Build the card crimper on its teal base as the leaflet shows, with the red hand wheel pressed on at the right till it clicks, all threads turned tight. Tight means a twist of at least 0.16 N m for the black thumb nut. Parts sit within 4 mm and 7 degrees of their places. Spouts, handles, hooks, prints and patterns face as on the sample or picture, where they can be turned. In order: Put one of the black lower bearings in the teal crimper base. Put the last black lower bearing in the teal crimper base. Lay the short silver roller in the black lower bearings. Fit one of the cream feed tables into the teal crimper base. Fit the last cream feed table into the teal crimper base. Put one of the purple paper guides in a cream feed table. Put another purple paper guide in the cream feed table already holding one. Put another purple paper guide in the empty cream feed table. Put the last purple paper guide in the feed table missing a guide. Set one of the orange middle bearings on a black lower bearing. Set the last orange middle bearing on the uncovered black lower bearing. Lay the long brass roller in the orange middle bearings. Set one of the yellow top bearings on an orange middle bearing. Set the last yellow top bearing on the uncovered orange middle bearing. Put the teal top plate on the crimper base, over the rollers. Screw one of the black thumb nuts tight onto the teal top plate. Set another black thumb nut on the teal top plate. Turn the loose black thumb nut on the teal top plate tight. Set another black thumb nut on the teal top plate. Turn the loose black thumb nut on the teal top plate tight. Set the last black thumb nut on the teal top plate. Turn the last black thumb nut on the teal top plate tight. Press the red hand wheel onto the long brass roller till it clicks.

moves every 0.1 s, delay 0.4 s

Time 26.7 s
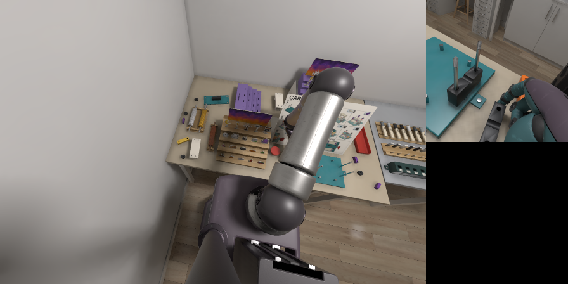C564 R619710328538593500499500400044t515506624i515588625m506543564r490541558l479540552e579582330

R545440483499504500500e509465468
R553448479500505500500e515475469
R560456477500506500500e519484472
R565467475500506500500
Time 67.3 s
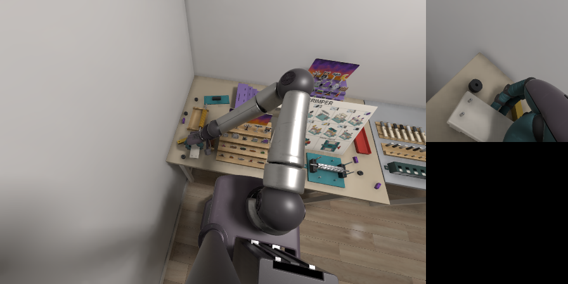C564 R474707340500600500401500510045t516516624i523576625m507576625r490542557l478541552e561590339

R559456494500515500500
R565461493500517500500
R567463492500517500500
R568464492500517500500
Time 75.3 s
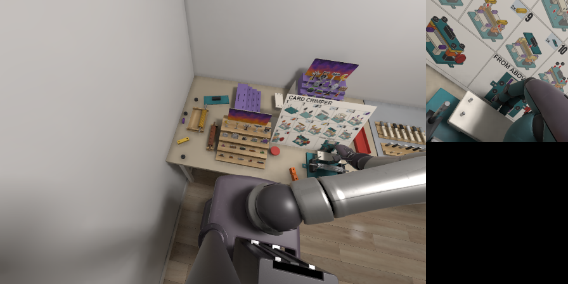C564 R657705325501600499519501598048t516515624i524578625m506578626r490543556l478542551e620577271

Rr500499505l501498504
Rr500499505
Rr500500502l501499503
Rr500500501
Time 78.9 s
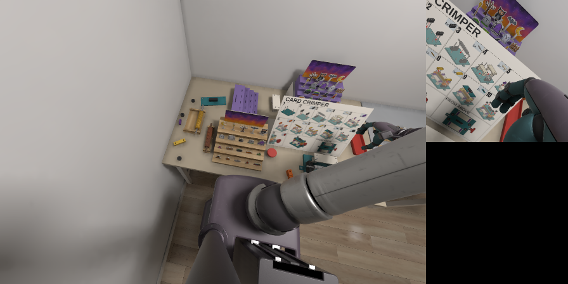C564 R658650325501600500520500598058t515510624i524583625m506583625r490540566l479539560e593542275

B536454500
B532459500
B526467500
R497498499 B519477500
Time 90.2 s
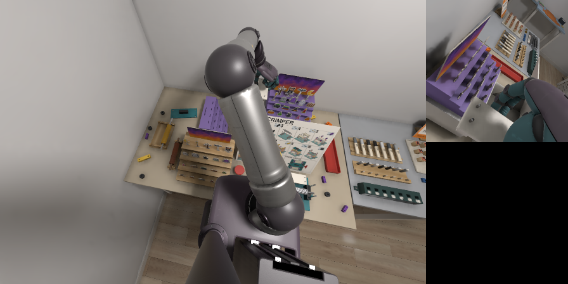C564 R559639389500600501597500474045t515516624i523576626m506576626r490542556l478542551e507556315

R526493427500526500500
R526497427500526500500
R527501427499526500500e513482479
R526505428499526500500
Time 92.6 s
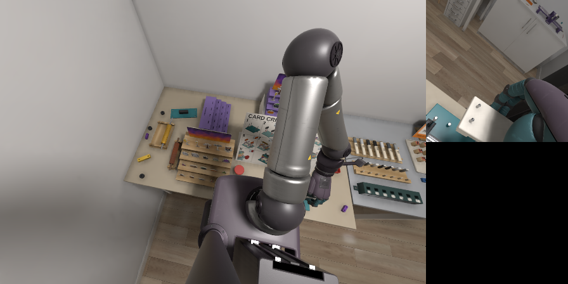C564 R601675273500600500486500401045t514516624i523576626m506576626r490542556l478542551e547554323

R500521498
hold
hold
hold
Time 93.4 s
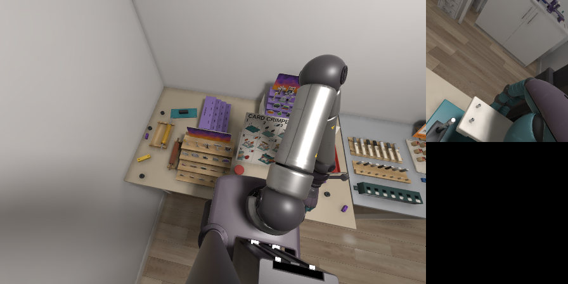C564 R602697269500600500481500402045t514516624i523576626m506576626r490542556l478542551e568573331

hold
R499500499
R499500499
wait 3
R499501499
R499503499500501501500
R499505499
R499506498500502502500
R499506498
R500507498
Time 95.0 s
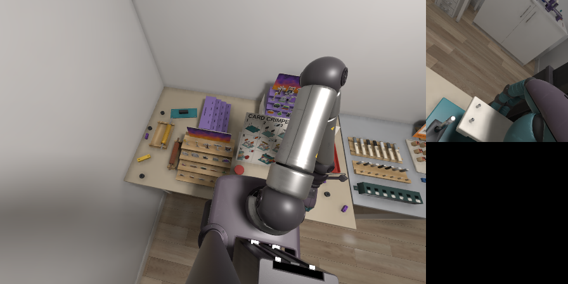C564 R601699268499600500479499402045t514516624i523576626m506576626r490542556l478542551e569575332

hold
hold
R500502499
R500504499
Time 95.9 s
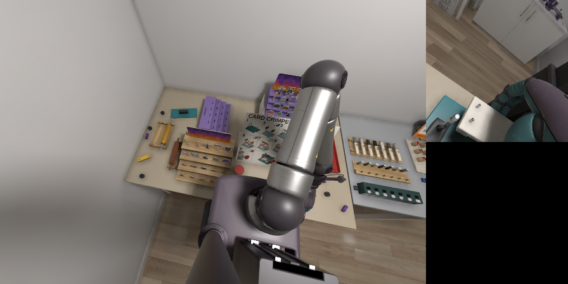C564 R601702268498600500479499402045t514516624i523576626m506576626r490542556l478542551e571578332

hold
Rt501513498i500494499m500494498r500501500
Rt500504500i500498500m500498500r500501500
Rt500499500i500501500m500501500r500499500
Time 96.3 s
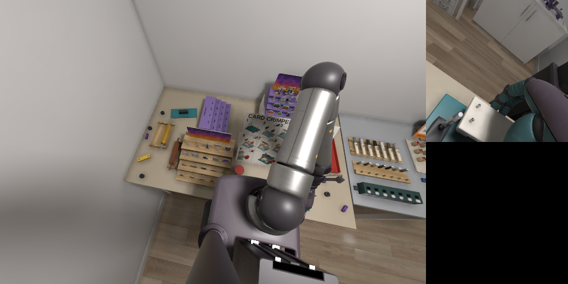C564 R601704268498600500479499402045t514516624i523576626m506576626r490542556l478542551e572579332

Rt500497500i500503500m500503500r500499500
Rt500495500i500505500m500505500
Rt500495500i500506500m500506500r500499504l500498503
Rt500497500i500504500m500504500
Rt501500500m500501500r500499507l501498506
Rl500500504
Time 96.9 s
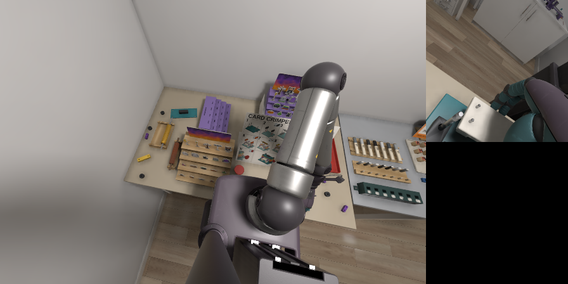C564 R601704268498600500479499402049t514514624i523578626m506578626r490542556l478542551e572579332

Rr500500504l500500502
Rl500500502
Rr500500502
hold
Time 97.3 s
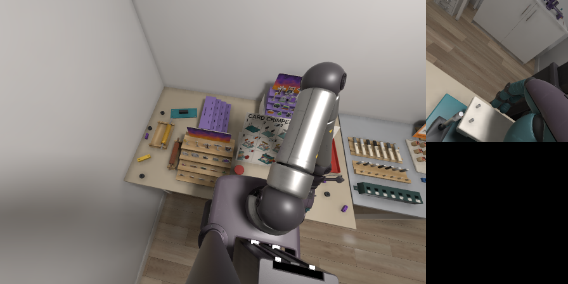C564 R601704268498600500479499402058t515510624i524583626m506583626r490541561l478540554e572579332

Rl500500501
hold
R499499499
R499494499
R501487499500499500500t500506500i500495500m500494500l501499501
R510476498501496501500t500512500i500488500m500488500
R520467496501491501500t500512500m500487500
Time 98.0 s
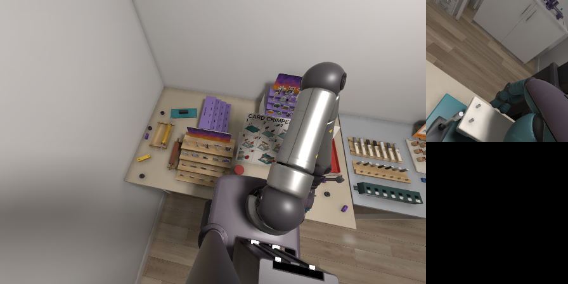C564 R601704268498600500479499402057t515511624i524583626m506583626r490541566l478540559e572579332

R534459495501485502500t500511500i500487500m500487500
R545456493500480503500t500509500i500494500m500494500
R552456493500477504500t500503500i500494500m500496500
R555458492499476504500t500503500
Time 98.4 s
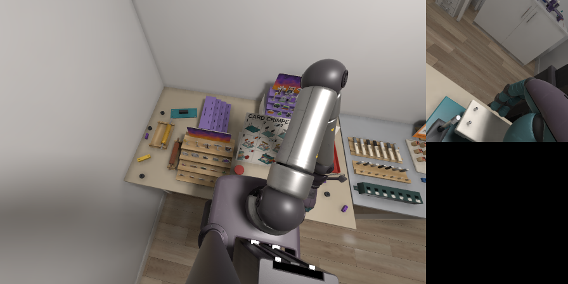C564 R602700268498600500481500402042t515518624i524575626m506574626r490541566l479539560e571577332

R556465491499475504500t500503499i500496499m500496499
R557474491499475503500t500500499i500499500m500499500
R557486491499475503500t500501500
R557498492499475503500m500501500
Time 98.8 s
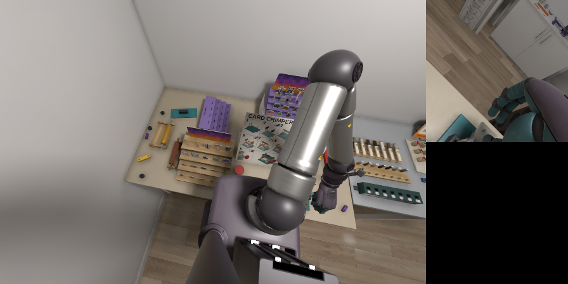C564 R616687267494600500501500400024t515527625i524566626m506565626r490540566l479539560e570567327

R556511492499475503500
R556522492498475503500
R556531492498475503500
R555537493498475503500
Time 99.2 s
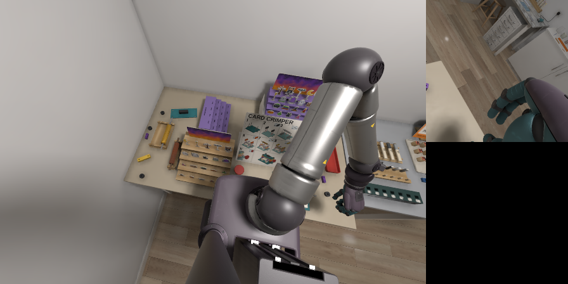C564 R633679264490600497528500404021t515529624i524564626m506564626r490540566l479539560e574563322

R550541494498478503500
R542541494499481502500
R529536495499487501500
R516528497500492500500
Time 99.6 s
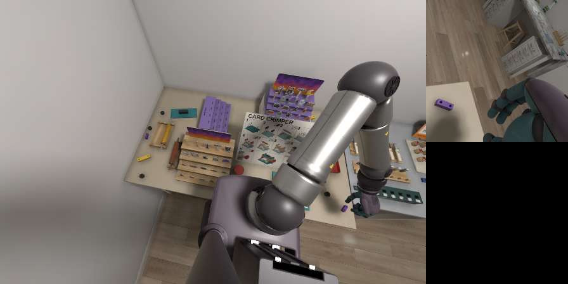C564 R650685262488599492552500415020t515529624i524564626m506564625r490540566l479539560e586568319

R506518498
hold
R499503499
hold
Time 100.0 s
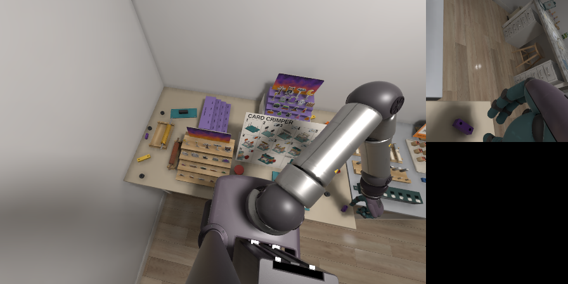C564 R663697260487598488567500426020t515529624i524564626m506564625r490540566l479539560e598579315

hold
hold
hold
R499503499t500498500i500502500m500502500
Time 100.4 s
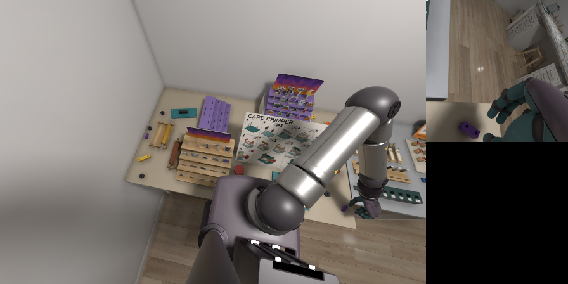C564 R664701260487598488569500428020t515529624i524564626m506564625r490540566l479539560e600583315

R500509499
R500520499
R500528499
R500532499
R500531499
R500525500
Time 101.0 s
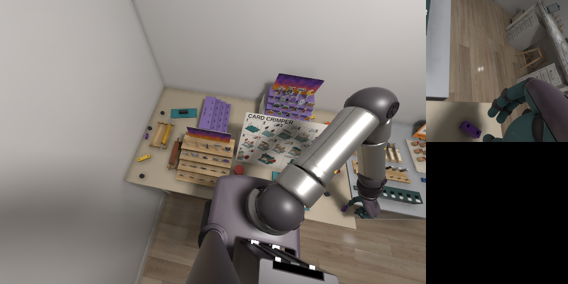C564 R664702260487599488569500428023t515528624i524566626m506566625r490540566l479539560e600584316

R499518499
R499511500
hold
hold
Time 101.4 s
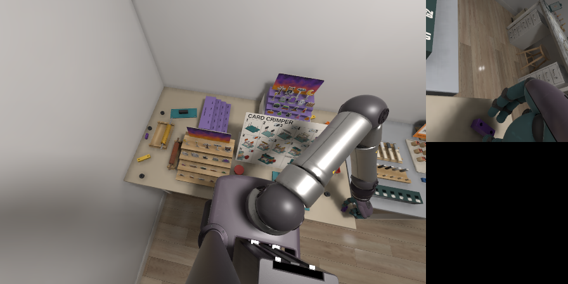C564 R664712260487598488569500428024t515527624i524566626m506566625r490540566l479539560e602592316

hold
Rt500506500i500494500m500495500
hold
Ri500493500m500495500
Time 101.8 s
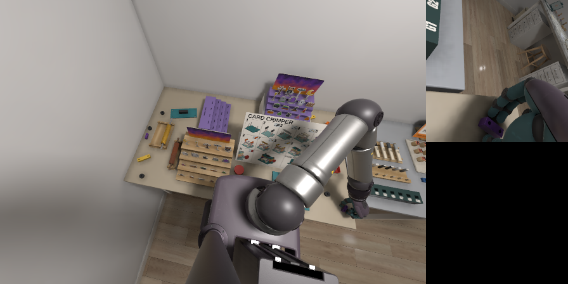C564 R665715260488599488569500428024t515527624i523566626m506566625r490540566l479539560e603596317

Rt500505500i500493499m500495500
Rt500504500i500493499m500495500
Rt500504500i500493500m500495500
Rt500503499i500498499m500499499
Rt501508497i499498498m500498498r500500499l500500498
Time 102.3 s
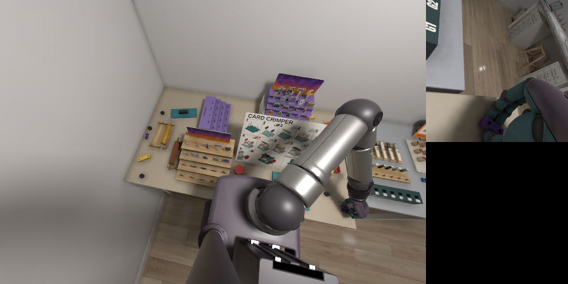C564 R665715260488599488569500428014t515533624i524561626m506561625r490540566l479539560e603596317

Rt501512496i499497498m500496498r500500497
Ri499496498m500496498l501500497
Ri499495499m499495498r500500497
Rr500500497l501501497
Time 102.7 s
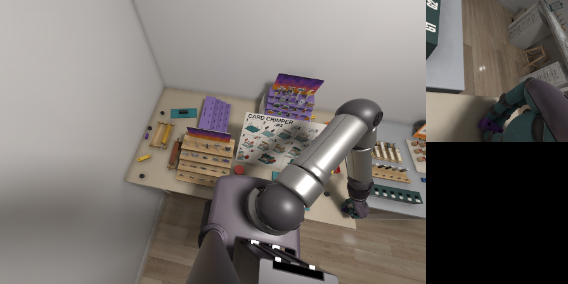C564 R665715260488599488569500428009t515533625i524556626m506558626r490540566l479539560e603596317

hold
Ri499495498r500500497l500500498
Rr500500497l500500498
R498500499
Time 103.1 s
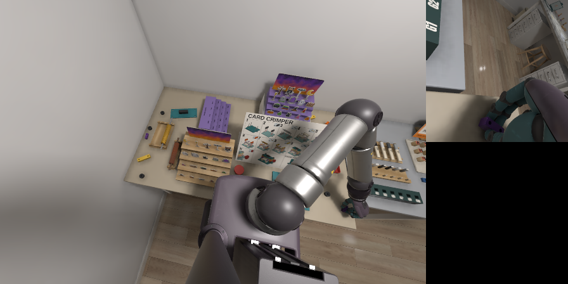C564 R665715260488599488569500428008t515535624i524557625m506558625r490540562l479539556e603596317

R498494499e501493497
R496487500500499500500r499501498l500501498e498486498
R488476507500496500500
R477467514500493500500
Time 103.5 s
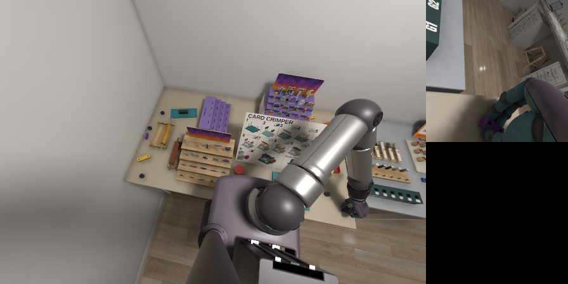C564 R665715260488599488569500428008t515535624i524557625m506558625r491540559l479539554e603596317

R466459523500489500500
R459453527500487500500r500502499l500501499
R455451530500486500500
R453451531500485500500
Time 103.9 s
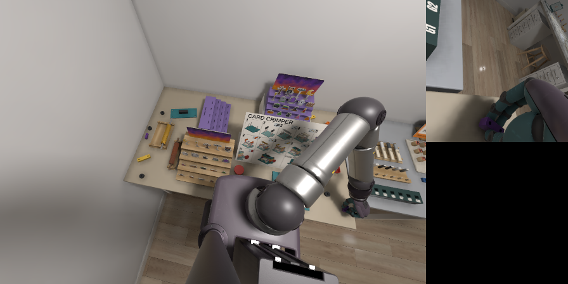C564 R664713261488599488570500428008t515535624i524557625m506558625r490541557l479540552e602593317

R450455533500484500500
R447460535500483500500
R443469537501482500500
R441477539501481500500
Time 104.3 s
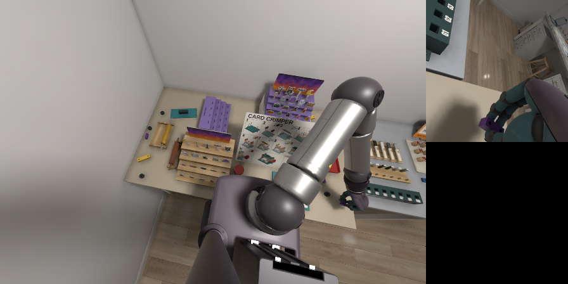C564 R653699268490599487578500438008t515535624i524557625m506558625r490542556l478541551e590580322

R439488540501481501500
R441499539500481501500
R452516531500484500500
R465531522500489500500
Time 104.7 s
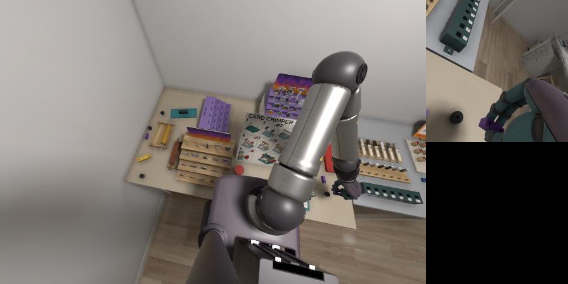C564 R638686279493599485588499452008t515535624i524557625m506558625r490543556l478542550e569567327

R480535512
R491530505
R497519501
hold
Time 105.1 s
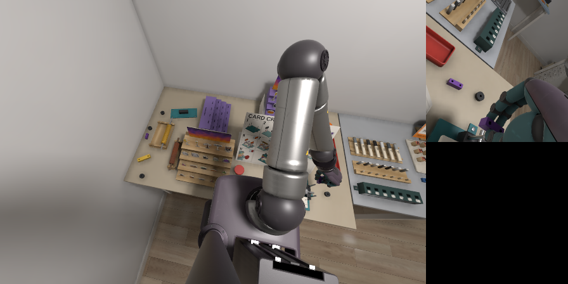C564 R621685292495599484596500471008t515535624i524557625m506558625r490543556l478542550e548564330

hold
hold
R501500499500499500500
hold
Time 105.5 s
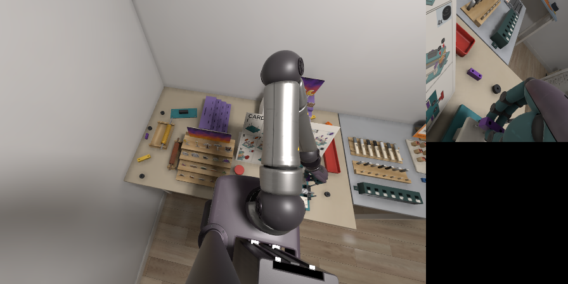C564 R616694295496599484597500475008t515535624i524557625m506558625r490543556l478542550e543574336

hold
R500500499
R500502499
R500504499
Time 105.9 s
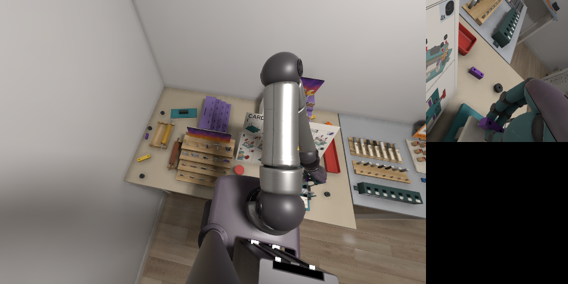C564 R615695295496599484597500476008t515535624i524557625m506558625r490543556l478542550e544575337

R501506499500499500500
R501506498
R501507498
R500507498
R500507499
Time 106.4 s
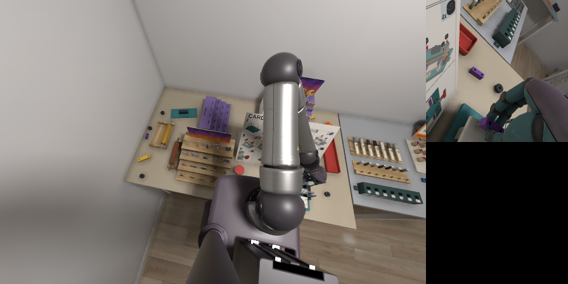C564 R616696295496599484597500476008t515535624i524557625m506558625r490543556l478542550e544576337

R500507499
hold
hold
hold
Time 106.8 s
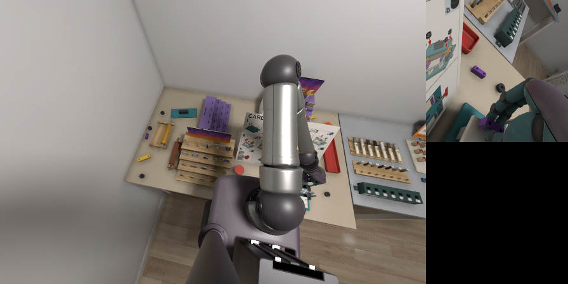C564 R616698295496599484597500477008t515535624i524557625m506558625r490543556l478542550e544578338

hold
R500501499
R500502499
hold
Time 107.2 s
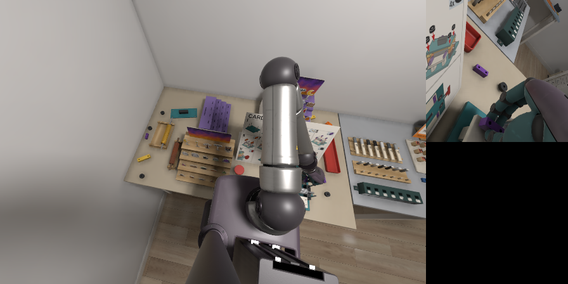C564 R616700295497599484597500477008t515535624i524557625m506558625r490543556l478542550e545580339

hold
hold
hold
Rt501505499i500497499m500498499
Rt500499500i500499500m500499500
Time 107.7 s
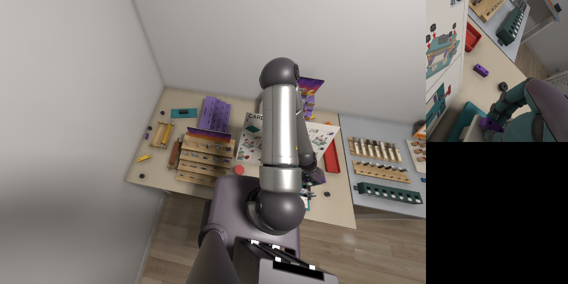C564 R616700295497599484597500477008t515535624i524557625m506558625r490543556l478542550e545581339

Rt500498500i500502500m500502500
Rt500496500i500504500m500504500
R500500499t500496500i500505500m500505500
Rt500497500r500499501l500499501
Rt500499500r500499502l501497503
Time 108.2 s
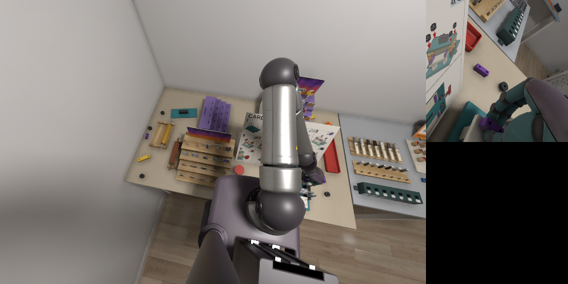C564 R616700295497599484597500477010t515534625i524558626m506559626r490543556l478542550e545581339

Ri500501500r500498506l500499504
Rr500499504l500499503
Rl500500506
Rr500498503
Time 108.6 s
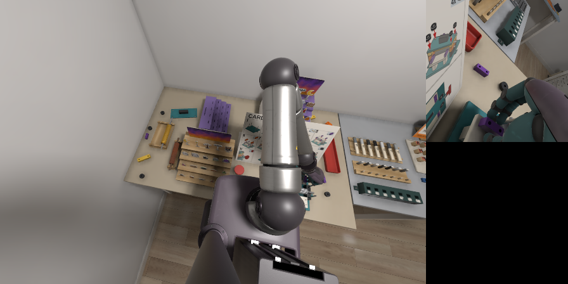C564 R616700295497599484597500477019t515530624i524563626m506564626r490542556l478541551e545581339

Rr500498503
Rr500499503
Rl501500501
Rr500501501
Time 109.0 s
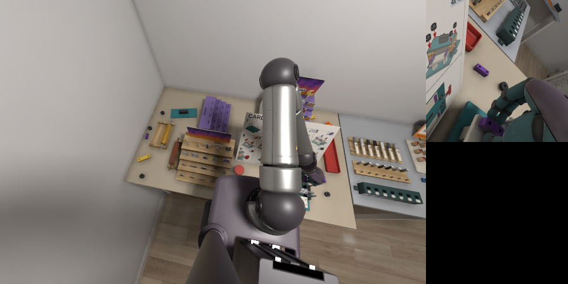C564 R616700295497599484597500477019t515530624i524563626m506564626r490541561l478539557e545581339

R500496499r500501502
R501490499
R501479499
R500466499
R500460499
R500463499
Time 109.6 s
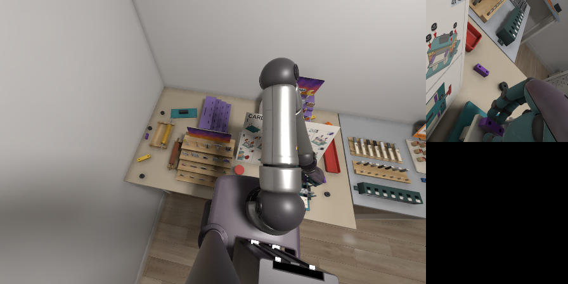C564 R616700295497599484597500477019t515530624i524563626m506564626r490540565l479539560e545581339

R500473498
hold
R500493499
hold
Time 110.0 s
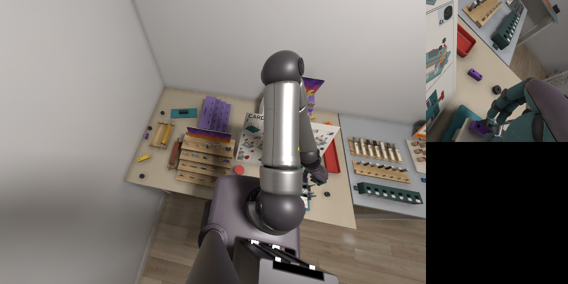C564 R616692295497599484597500477019t515530624i524564626m506564626r490540566l479539560e543572335

hold
hold
hold
Rt500499500i500502500m500499499
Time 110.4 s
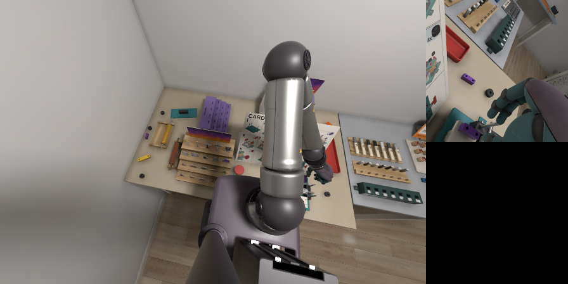C564 R616685295497599484597500477019t515530624i524564626m506564626r490540566l479539560e541565331

Rt500490502i499513503m500493494
Rt500475502i496527502m499481476
Rt500465499i493535498m500482462
Rt500468497i493528496m500491461
Ri495516496m501499475
Rm501500488
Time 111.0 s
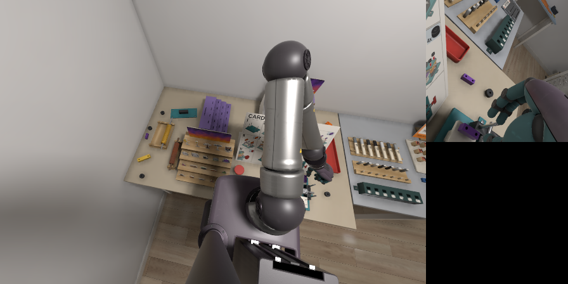C564 R616685295497599484597500477022t515528625i524567627m506562624r490540566l479539560e541565331

hold
Rm500499498
hold
hold
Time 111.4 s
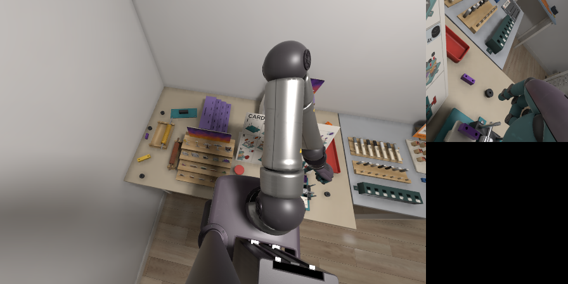C564 R616685295497599484597500477069t515491624i516604624m506545579r490540566l479539560e541565331

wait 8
R500493499
R499485500
R493470505501498500500
R485459511502495500500t500510502i499490502
R471456522503492500500t500516501i499483501
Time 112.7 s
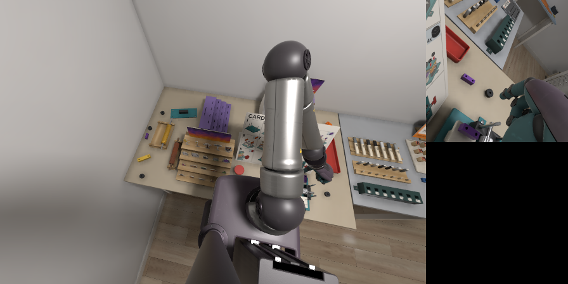C564 R616685295497599484597500477072t515488623i515605624m506544575r490540566l479539560e541565331

R458460531504489500500t500515501i500485501
R449465538505487499500t500510500i500489500e435467447
R445469542506485500500t500511500i500488500e437472442
R443471543506485500500t500512500i500488500e444476438
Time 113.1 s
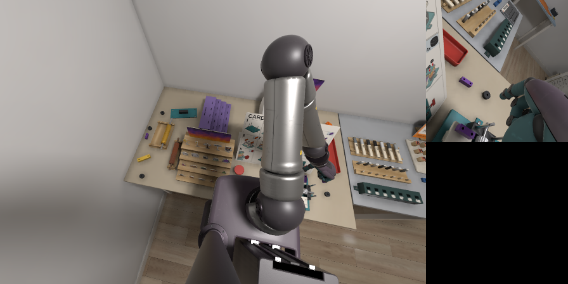C564 R613676297497599485598500480064t515493624i515600625m506544575r490540566l479539560e533554322

R443472544506484500500t500510500i500496500
R443472544506485501500t500502500i500497500
R443472544506484501500t500502500
R443472544506484501500t500500499i500497500m500500499
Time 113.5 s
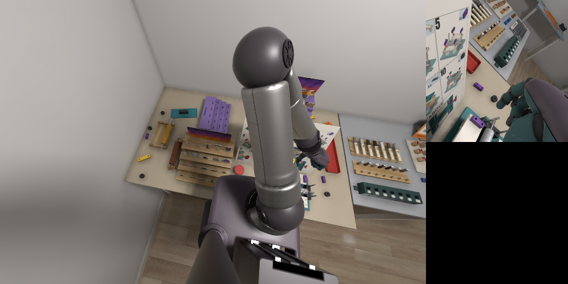C564 R601666307499599489600500491042t515507625i515584626m506544575r490540566l479539560e518547310

R443472544506484501500t501506499i501492499m500500498r500500498l500500498
R443473544506484502500t500502500i500497500m500500499r500501500l500500499
R442473543506484503500t500500501i500501500m500500501r500500501l500499500
R441475542506484503500t500498500r500500501l500500501
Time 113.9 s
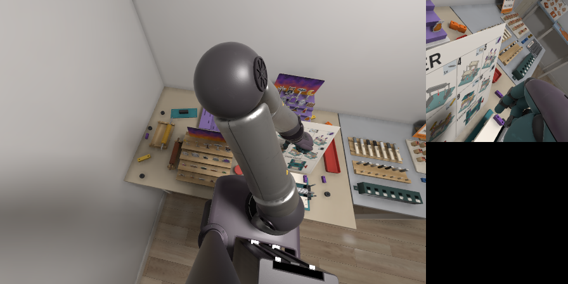C564 R584657322501600495600500508030t515515625i515577625m506543575r490540566l479539560e504541291

R439477541506484504500t500499500e504492471
R438481540506484504500i500501500e504494478
R436484538506483504500
R434488535506483504500
